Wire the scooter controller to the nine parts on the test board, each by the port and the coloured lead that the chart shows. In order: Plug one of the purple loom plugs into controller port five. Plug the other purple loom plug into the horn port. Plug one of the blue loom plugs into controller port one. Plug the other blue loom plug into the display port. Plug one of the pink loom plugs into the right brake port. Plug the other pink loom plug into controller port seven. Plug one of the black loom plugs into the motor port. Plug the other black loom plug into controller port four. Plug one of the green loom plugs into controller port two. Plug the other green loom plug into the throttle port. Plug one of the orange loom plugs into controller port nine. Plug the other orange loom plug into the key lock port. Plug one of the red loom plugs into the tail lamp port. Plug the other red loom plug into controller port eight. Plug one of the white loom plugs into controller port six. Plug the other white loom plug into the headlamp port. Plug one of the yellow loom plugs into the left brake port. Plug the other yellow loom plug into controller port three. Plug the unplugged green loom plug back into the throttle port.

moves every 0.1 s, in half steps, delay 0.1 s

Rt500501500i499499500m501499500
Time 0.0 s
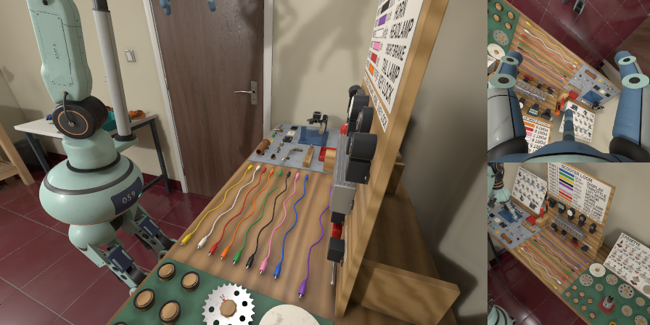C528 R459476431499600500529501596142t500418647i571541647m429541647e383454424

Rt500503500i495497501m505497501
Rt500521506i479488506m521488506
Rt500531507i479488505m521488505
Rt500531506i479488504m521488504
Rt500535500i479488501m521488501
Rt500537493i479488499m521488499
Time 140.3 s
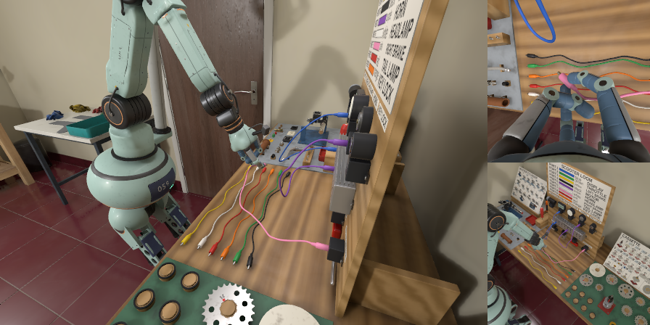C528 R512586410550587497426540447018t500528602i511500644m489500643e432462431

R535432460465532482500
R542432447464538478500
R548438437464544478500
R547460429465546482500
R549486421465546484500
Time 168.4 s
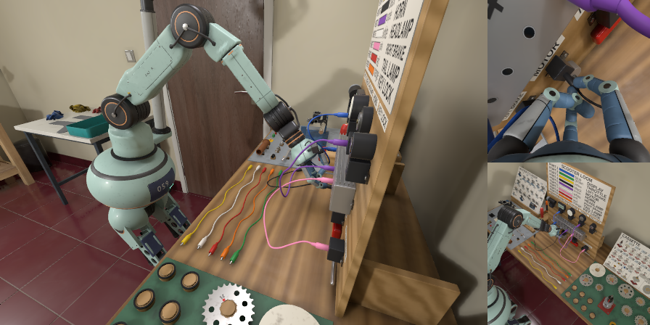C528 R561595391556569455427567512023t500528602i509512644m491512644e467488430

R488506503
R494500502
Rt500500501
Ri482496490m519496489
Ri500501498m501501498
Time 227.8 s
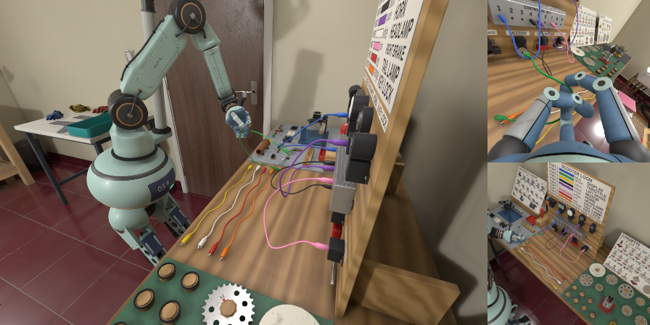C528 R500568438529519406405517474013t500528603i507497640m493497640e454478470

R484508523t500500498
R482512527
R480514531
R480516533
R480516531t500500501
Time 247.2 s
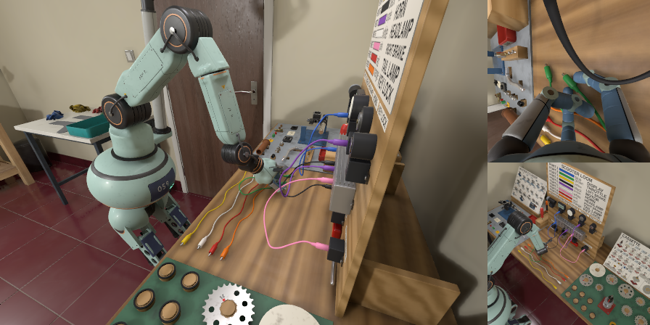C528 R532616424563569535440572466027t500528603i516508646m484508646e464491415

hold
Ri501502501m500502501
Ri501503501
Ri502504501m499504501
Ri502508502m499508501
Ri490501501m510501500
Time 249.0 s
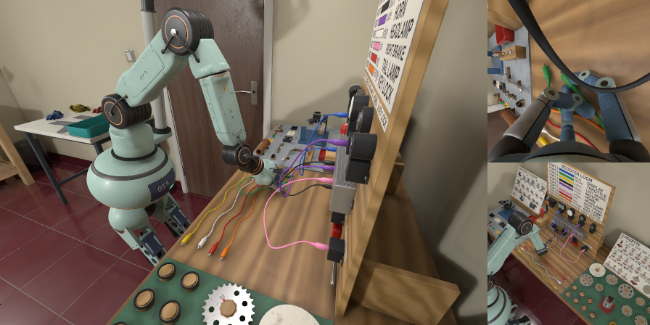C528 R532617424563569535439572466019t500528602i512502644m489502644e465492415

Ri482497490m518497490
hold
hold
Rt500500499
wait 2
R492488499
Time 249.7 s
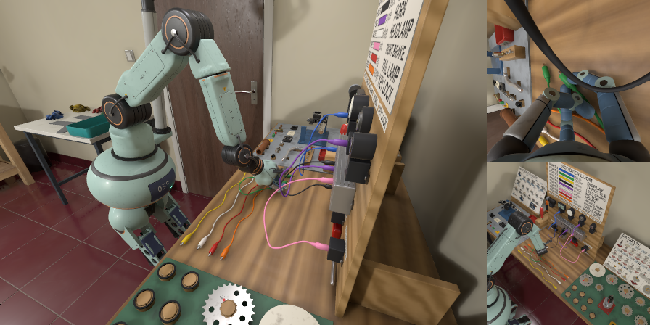C528 R532617424563569535439572466018t500528602i512500643m489500643e465492415

R480472499
R460460509
R439456520498500502500
R424452529495500508500
R416450538489502519500
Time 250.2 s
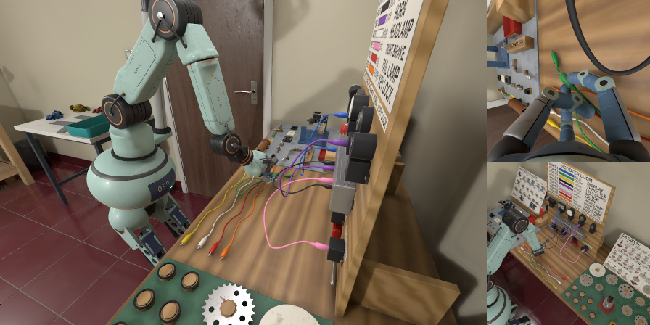C528 R521608427562571534438571466018t500528602i512500643m489500643e458484417

R424452537478506528500
R438456530466508534500
R459466519468508526500
R480474507477508514500
R488480503481506509500
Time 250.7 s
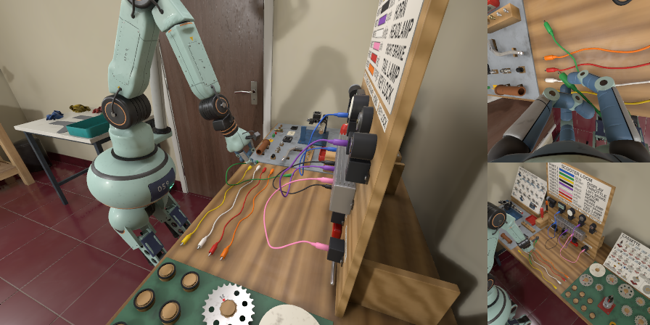C528 R504597433546588512423547457018t500528602i512500643m489500643e439465433

R488482503482506507500
R484484507485506509500
R482478505478508507500
R488458497464516502500
R489444489450524497500
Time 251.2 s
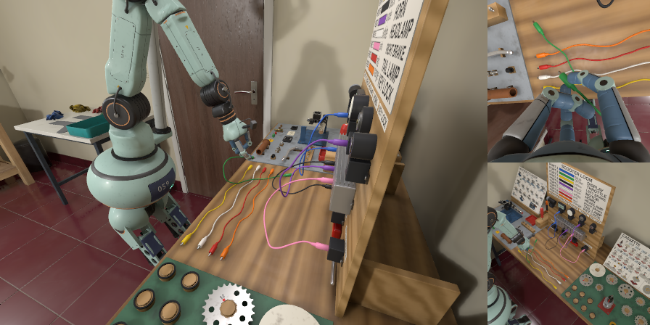C528 R500591433540591492416532456018t500528602i512500643m489500643e431460439

R495440480445528492500
R498448474445530490500
R504458466447530486500
R510470465449528483500
R526484468449528481500
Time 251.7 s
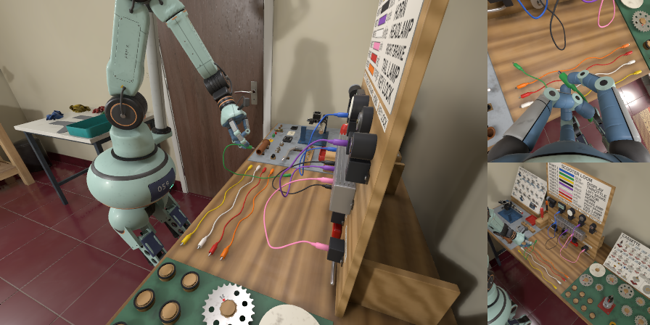C528 R500575425539570440409522466018t500528602i512500643m489500643e428459446

R548496469451526481500
R576502467460524479500
R596504463473522480500
R612502460485512487500
R620502460
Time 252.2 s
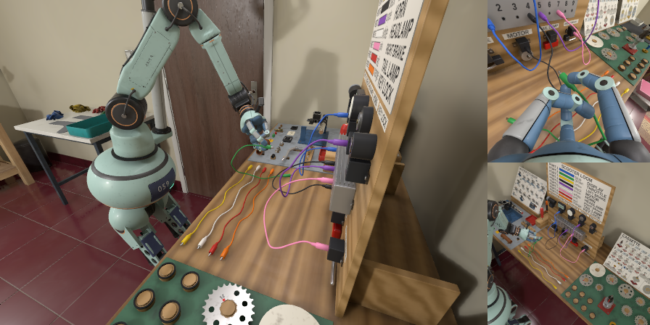C528 R518573415532538413407528478018t500528602i512500643m489500643e453473454

R622502460
R618502462
R604502467
R586502472
R565502478
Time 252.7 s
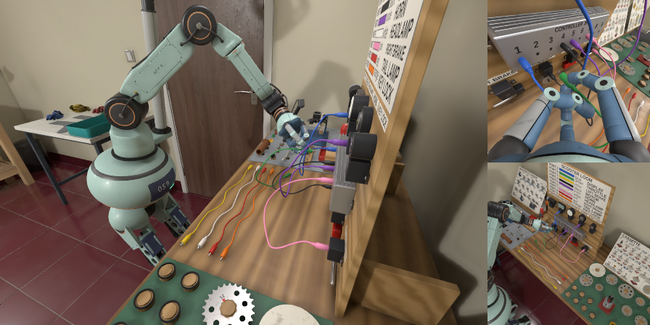C528 R548572405531537412406529479018t500528602i512500643m489500643e467486450

R543502483
R522502493
hold
hold
hold
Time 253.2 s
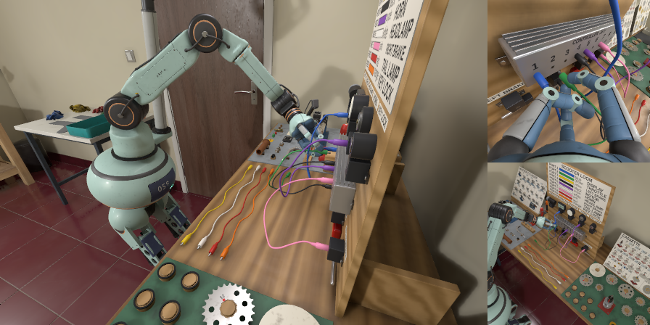C528 R556573403532537413407529478018t500528602i512500643m489500643e471492449

hold
R510502497
R520502495500500502500
R520502493
R514502493
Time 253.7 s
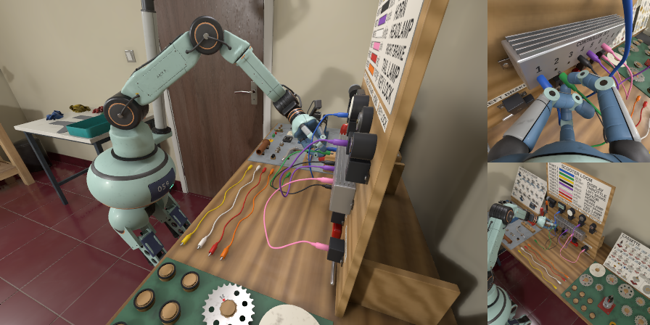C528 R558573402531537413406528478018t500528602i512500643m489500643e472493448

R510502495
R510500497
R510500499
R510500497
R508500497
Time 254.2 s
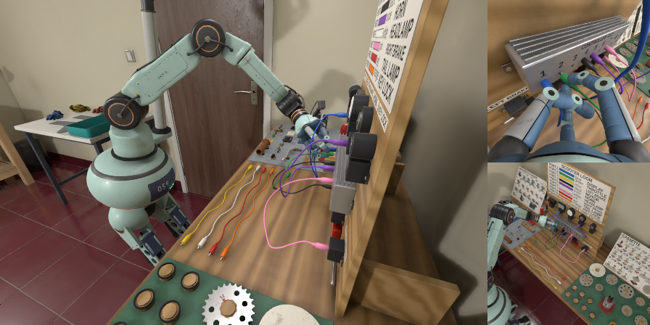C528 R560573401531537413406528479017t500528602i511501643m490501643e474495448

R508500497
R510500497
hold
hold
hold
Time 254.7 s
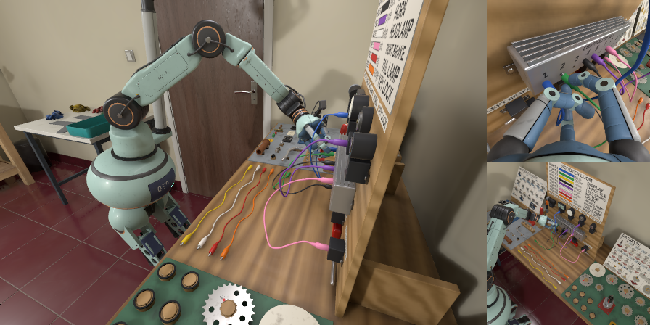C528 R561573401531537413406528479017t500528602i510502643m490501643e474495448

hold
R506498498
R508498499
hold
R508498497
hold
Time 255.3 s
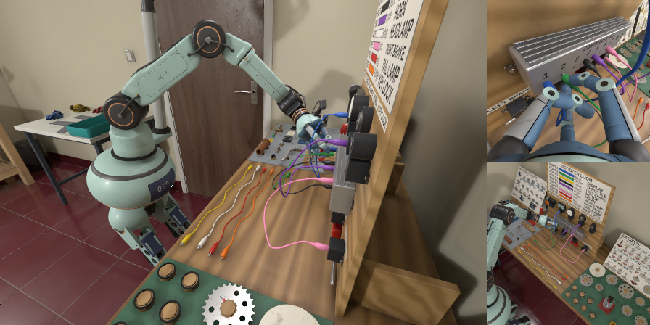C528 R561573401531538413406528479017t500528602i510503643m489502644e474495448

R508500497
R508500497
hold
R508500497
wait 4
R506500498
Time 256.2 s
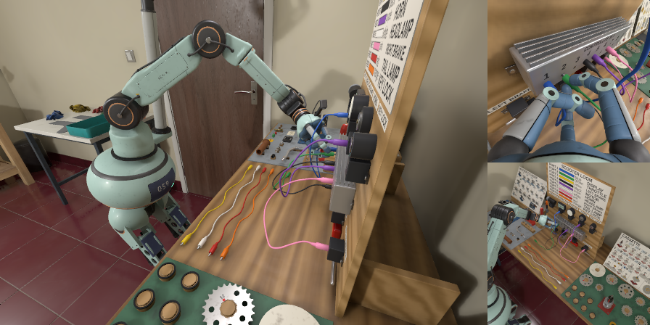C528 R561573401531538413406528479018t500528602i510504643m489502644e474496448

hold
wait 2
Rt500500499i508505499m492505499
hold
R504500498i508505499m492505499
Rt500500501i510506500m491505499
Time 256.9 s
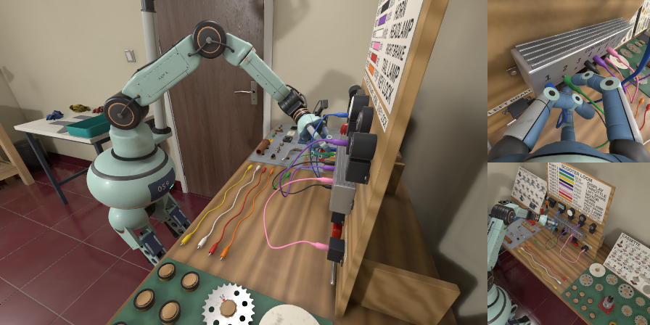C528 R562573401531537413406528479025t500528601i515507642m484506642e474496448

Ri504503502m496503502
Ri500501504m500502504
Rt500500501i496499503m504500503
Ri496499502m504500502
Ri497499501m503500501
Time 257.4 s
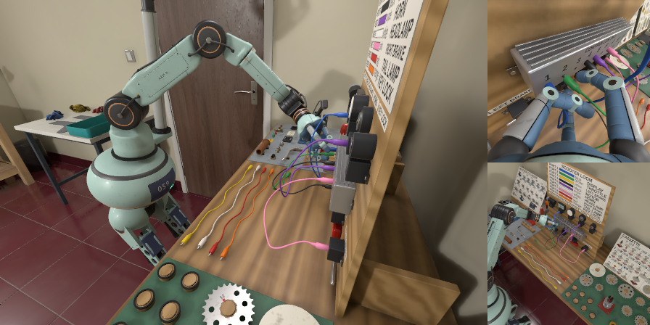C528 R562573401531537413406528478031t500529602i518510645m481509645e474496448

hold
hold
hold
R486500505497492492500
R475502510495486486500
R478500507497490490500
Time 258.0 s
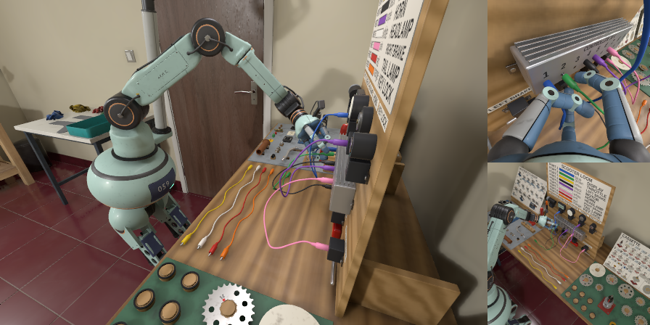C528 R560573401536535414409531474029t500528603i516510646m483510646e473494448

hold
hold
hold
Ri491495501m508495500
Ri483490490m518490490
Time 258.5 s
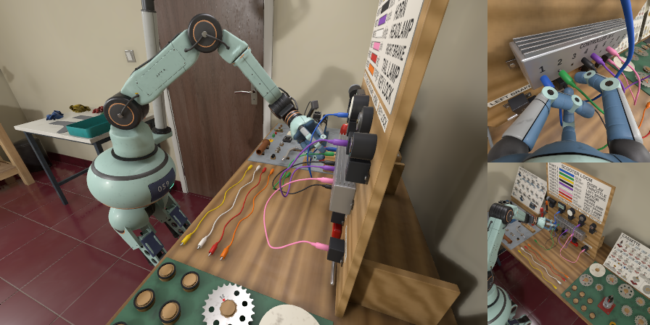C528 R559573402540533414410533471029t500529603i516509646m483510646e471492448

Ri482490490m518490490
Ri483490488m517490488
R502500500i483492488m518492488
Ri482494488m518494488
Rt500500499
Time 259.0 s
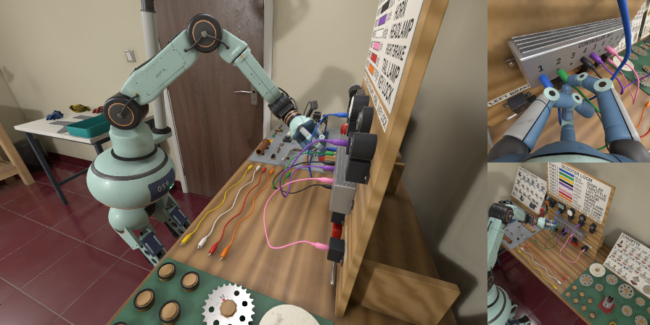C528 R558573402539533414410533472014t500528603i508501643m491501643e471492448

Rt500500498m518496488
hold
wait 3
R510500497
R516498495
R522498493
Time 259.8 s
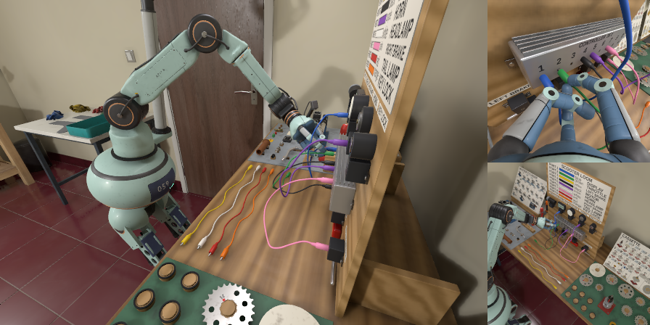C528 R558573402539533414410533472015t500529601i508502643m491502643e472492448

R527498490
R529500490
R528500492
R527500490
R523498490
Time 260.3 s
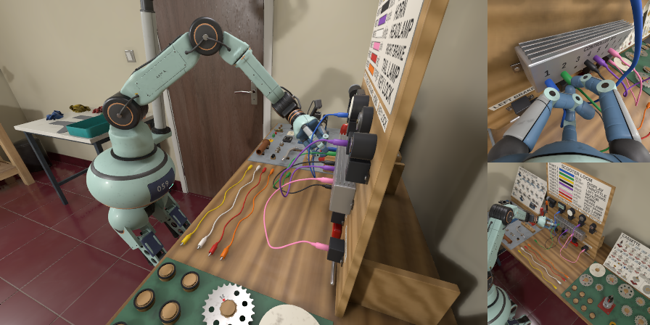C528 R561572402538533414410533472019t500529601i508508644m491509643e473494448

hold
R515500491t500500501
R499504492t500500502
R486506495
R486506497
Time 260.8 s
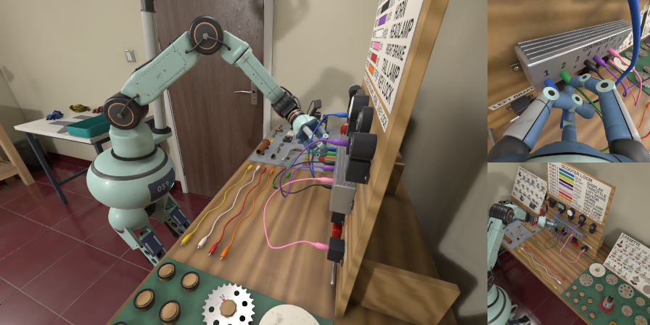C528 R560572402539533414410533472016t500529602i508504643m491505643e472493448

hold
Rt500500499
Rt500499498i482497489m517498490
hold
Rt500500499
R498500502
Rt500500501
hold
